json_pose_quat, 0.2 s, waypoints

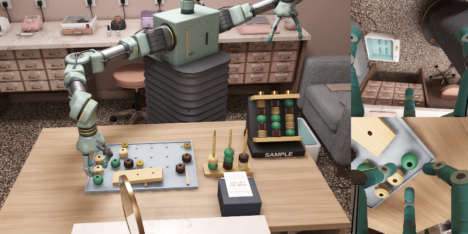R 335 -689 85, 0 0 -100, -35 -94 0, 45, tips 0 -30 146, 27 15 146, -27 16 147. L 351 285 340, 0 0 -100, 0 -100 0, 142, tips 0 82 147, 71 -41 147, -71 -41 147. Base. Camera 1208 -1007 859, -66 52 -54, 62 78 -2
{"right": {"position": [0.335, -0.689, 0.085], "rotation": [0.000, -0.984, 0.180, 0.000], "gripper": 0.045, "thumb": [0.000, -0.030, 0.146], "index": [0.027, 0.015, 0.146], "middle": [-0.027, 0.016, 0.147]}, "left": {"position": [0.351, 0.285, 0.340], "rotation": [0.000, -1.000, 0.000, 0.001], "gripper": 0.142, "thumb": [0.000, 0.082, 0.147], "index": [0.071, -0.041, 0.147], "middle": [-0.071, -0.041, 0.147]}, "base": [0.000, 0.000, 0.000]}

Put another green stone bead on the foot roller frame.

{"right": {"position": [0.336, -0.689, 0.053], "rotation": [0.001, -0.983, 0.185, 0.000], "gripper": 0.039, "thumb": [0.000, -0.027, 0.146], "index": [0.023, 0.013, 0.145], "middle": [-0.023, 0.013, 0.145]}, "base": [0.000, 0.000, 0.001]}
